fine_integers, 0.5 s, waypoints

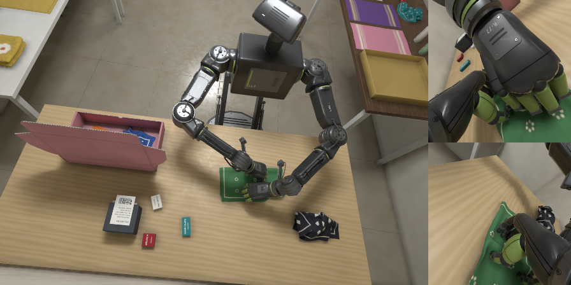R 465 13 15, 1 1 -100, -6 100 0, 43, tips 15 15 124, 21 76 126, 4 71 125, -13 69 122, -27 77 110. L 560 5 15, 1 0 -100, -6 100 0, 48, tips 14 -12 124, 21 -76 125, 4 -73 125, -13 -69 122, -28 -73 109. Base. Camera 835 -256 1082, -43 5 -90, -8 99 10
46516,1287,1502,-946,31278,76,4318,1476,1535,12418,2053,7624,12558,424,7083,12511,-1256,6927,12157,-2726,7704,10957,55991,483,1484,-982,31349,-48,4776,1429,-1152,12421,2078,-7554,12518,419,-7303,12474,-1271,-6939,12167,-2799,-7289,10937,0,0,0

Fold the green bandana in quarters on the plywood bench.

46513,1143,973,-946,31312,-10,3370,1471,1512,12420,2147,6667,12565,426,6137,12521,-1255,5960,12160,-2732,7022,10956,55925,647,873,-968,31383,76,4537,1451,-1197,12426,2078,-7654,12518,422,-6576,12478,-1271,-5973,12171,-2787,-6212,10940,-2,-21,-1
